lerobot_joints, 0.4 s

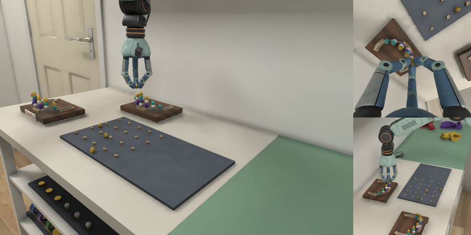R joints -19 51 60 -3 62 -94, 601 214 114, 0 0 -100, -41 91 0, 8, tips 0 -11 146, 11 6 146, -10 6 146. Torso joints 286. Base. Camera 57 -415 303, 72 60 -35, 65 -76 4
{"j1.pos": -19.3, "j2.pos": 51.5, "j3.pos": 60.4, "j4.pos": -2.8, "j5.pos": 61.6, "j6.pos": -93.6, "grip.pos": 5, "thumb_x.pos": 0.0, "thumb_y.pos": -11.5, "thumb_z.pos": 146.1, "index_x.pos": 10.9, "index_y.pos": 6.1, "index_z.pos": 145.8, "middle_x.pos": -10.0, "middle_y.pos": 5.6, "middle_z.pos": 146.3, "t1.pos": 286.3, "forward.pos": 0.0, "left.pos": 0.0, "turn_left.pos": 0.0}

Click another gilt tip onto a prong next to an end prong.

{"j1.pos": -20.8, "j2.pos": 59.7, "j3.pos": 48.2, "j4.pos": -2.6, "j5.pos": 64.9, "j6.pos": -94.4, "grip.pos": 0, "thumb_x.pos": 0.0, "thumb_y.pos": -6.9, "thumb_z.pos": 144.0, "index_x.pos": 4.8, "index_y.pos": 2.6, "index_z.pos": 142.8, "middle_x.pos": -3.7, "middle_y.pos": 1.8, "middle_z.pos": 143.1, "t1.pos": 286.3, "forward.pos": -0.1, "left.pos": 0.2, "turn_left.pos": 0.0}
